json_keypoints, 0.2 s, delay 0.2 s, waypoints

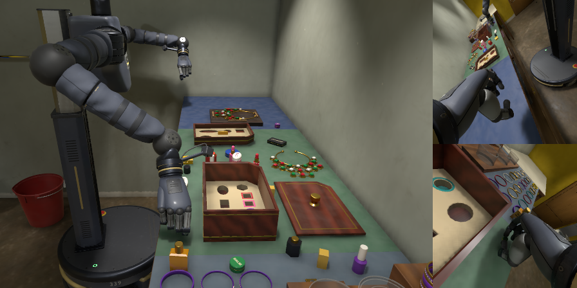R 231 -709 795, 0 -5 -100, 1 -100 5, 3, tips 18 33 106, 18 58 108, 7 44 70, -9 40 61, -21 39 56. L 406 393 938, -1 -5 -100, 10 99 -5, 16, tips 17 -25 106, 17 -69 107, 6 -43 74, -10 -40 66, -22 -39 60. Base. Camera 144 -1320 1290, 24 89 -39, 97 -26 2
{"right": {"points": [231.3, -702.9, 914.7, 231.3, -697.8, 794.2, 231.6, -720.3, 795.4], "thumb": [17.9, 33.4, 105.9], "index": [18.4, 58.0, 108.1], "middle": [6.7, 43.8, 69.8], "ring": [-9.5, 40.4, 61.3], "little": [-20.5, 39.3, 55.5]}, "left": {"points": [407.1, 398.3, 1057.9, 408.0, 410.4, 937.2, 404.4, 374.6, 938.9], "thumb": [17.3, -25.0, 106.1], "index": [17.1, -68.6, 107.4], "middle": [6.2, -43.5, 74.5], "ring": [-10.3, -40.5, 66.1], "little": [-21.6, -38.7, 59.6]}, "base": [0.0, 0.0, 0.000]}

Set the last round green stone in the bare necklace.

{"right": {"points": [238.9, -686.7, 969.7, 238.5, -682.4, 849.3, 239.0, -703.2, 850.3], "thumb": [17.5, 34.8, 104.2], "index": [18.8, 53.3, 105.2], "middle": [6.7, 43.8, 66.6], "ring": [-9.9, 40.3, 58.1], "little": [-20.6, 39.3, 52.7]}, "left": {"points": [405.7, 399.7, 1057.6, 408.0, 411.1, 936.8, 404.4, 375.2, 938.7], "thumb": [17.3, -24.8, 106.2], "index": [17.0, -68.4, 107.4], "middle": [6.1, -43.5, 74.1], "little": [-21.3, -38.7, 59.7]}}
